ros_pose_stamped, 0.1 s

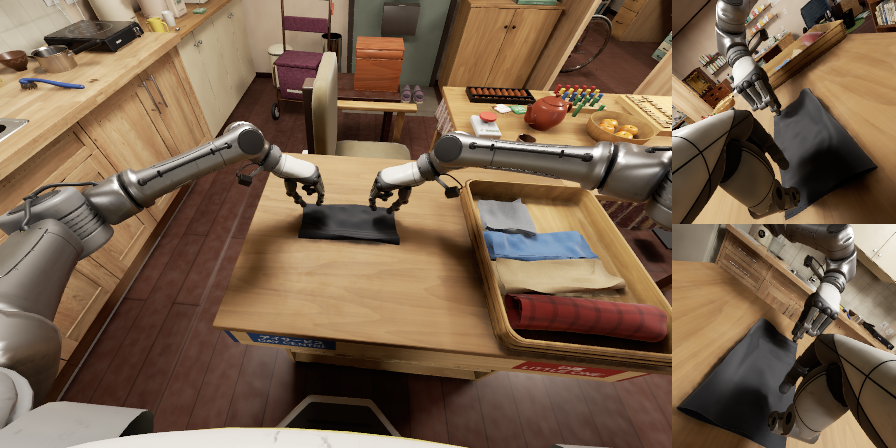R 632 -85 36, 1 16 -99, 7 98 16, 13, tips 15 30 134, 17 71 135, 7 47 80, -11 44 71. L 639 109 38, 2 -16 -99, -7 98 -16, 13, tips 15 -30 134, 16 -71 136, 7 -47 80, -11 -43 71. Base. Camera 133 5 575, 63 4 -78, 7 -100 0
right_pose: {position: {x: 0.6323, y: -0.0852, z: 0.0360}, orientation: {x: 0.034, y: 0.996, z: 0.082, w: 0.003}}
right_gripper: {position: 0.0132}
right_thumb: {thumb_x: 0.0151, thumb_y: 0.0296, thumb_z: 0.1342}
right_index: {index_x: 0.0165, index_y: 0.0712, index_z: 0.1352}
right_middle: {middle_x: 0.0072, middle_y: 0.0467, middle_z: 0.0801}
right_ring: {ring_x: -0.0107, ring_y: 0.0436, ring_z: 0.0715}
left_pose: {position: {x: 0.6391, y: 0.1085, z: 0.0378}, orientation: {x: -0.036, y: 0.996, z: -0.080, w: 0.006}}
left_gripper: {position: 0.0133}
left_thumb: {thumb_x: 0.0151, thumb_y: -0.0298, thumb_z: 0.1344}
left_index: {index_x: 0.0162, index_y: -0.0714, index_z: 0.1359}
left_middle: {middle_x: 0.0072, middle_y: -0.0472, middle_z: 0.0804}
left_ring: {ring_x: -0.0108, ring_y: -0.0433, ring_z: 0.0714}
base: {forward: 0.0000, left: 0.0000, turn_left: 0.000}

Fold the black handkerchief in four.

right_pose: {position: {x: 0.6321, y: -0.0851, z: 0.0354}, orientation: {x: 0.034, y: 0.996, z: 0.082, w: 0.002}}
right_gripper: {position: 0.0134}
right_thumb: {thumb_x: 0.0151, thumb_y: 0.0288, thumb_z: 0.1341}
right_index: {index_x: 0.0165, index_y: 0.0726, index_z: 0.1352}
right_middle: {middle_x: 0.0071, middle_y: 0.0470, middle_z: 0.0796}
right_ring: {ring_x: -0.0107, ring_y: 0.0436, ring_z: 0.0716}
left_pose: {position: {x: 0.6391, y: 0.1084, z: 0.0374}, orientation: {x: -0.036, y: 0.996, z: -0.080, w: 0.005}}
left_gripper: {position: 0.0126}
left_index: {index_x: 0.0160, index_y: -0.0712, index_z: 0.1358}
left_middle: {middle_x: 0.0071, middle_y: -0.0473, middle_z: 0.0806}
left_ring: {ring_x: -0.0109, ring_y: -0.0439, ring_z: 0.0711}
base: {forward: 0.0000, left: 0.0001, turn_left: 0.000}
